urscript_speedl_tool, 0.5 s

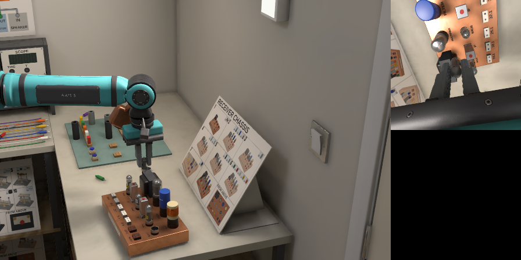R -150 766 1418, 0 100 1, -92 0 -38, 17. Base. Camera 948, 0 42 91, 100 0 0

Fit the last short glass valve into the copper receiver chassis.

speedl(in_tool([0.227, 0.036, 0.017, -0.01, 0.00, -0.03]), a=5)
rq_move(228)
set_base([0.000, 0.000, 0.000])
